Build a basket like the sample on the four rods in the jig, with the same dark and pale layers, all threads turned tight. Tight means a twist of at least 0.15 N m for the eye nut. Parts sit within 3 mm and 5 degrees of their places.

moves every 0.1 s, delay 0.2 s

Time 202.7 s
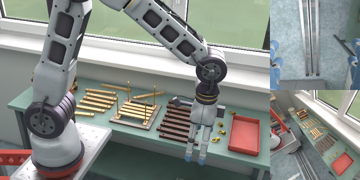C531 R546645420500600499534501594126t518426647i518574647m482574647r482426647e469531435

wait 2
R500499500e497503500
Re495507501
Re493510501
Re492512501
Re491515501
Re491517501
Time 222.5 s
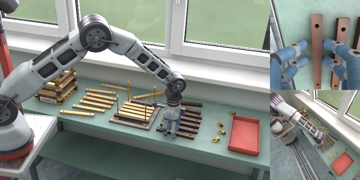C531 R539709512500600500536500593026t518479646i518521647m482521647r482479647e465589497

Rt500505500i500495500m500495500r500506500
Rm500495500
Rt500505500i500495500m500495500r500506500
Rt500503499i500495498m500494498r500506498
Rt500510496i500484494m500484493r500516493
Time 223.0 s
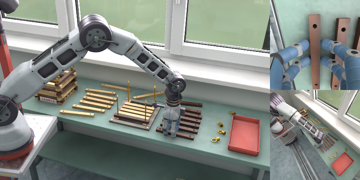C531 R539709512500600500536500593018t518483646i518517647m482517647r482484647e465589497

Rt500517492i500475488m500475487r500525487
R500498500m500475488r500525487
R500496500t500517492
R500488500i500475488m500475488r500526487
R500478500t500517492i500475487m500474487
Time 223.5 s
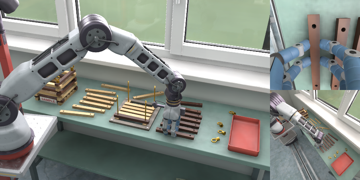C531 R539709512500600500536500593012t518486646i518514646m482514645r482486646e465589497

R500459500
R500445501
R497435506
R491437513
R479449527
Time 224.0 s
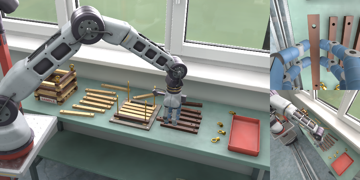C531 R539690512501600500536500593012t518486646i518514645m482514645r482486646e460582496

R469466540
R462484551500499501500
R459495554
R458502555
R458502555
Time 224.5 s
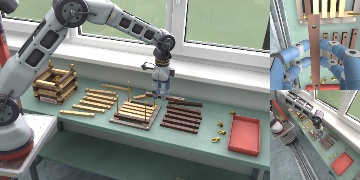C531 R526671530500600500536500593012t518486646i518514645m482514645r482486646e446569501

R459502554501499500500
R461501550
R469502539
R479501527500500501500
R490501514
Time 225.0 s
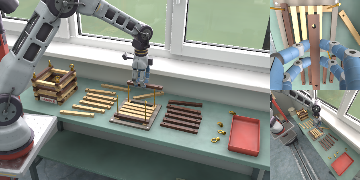C531 R505672557501600500535500594012t518486646i518514645m482514645r482486646e435565512

R496500506
hold
hold
Rt500518491i500475487
R502500503
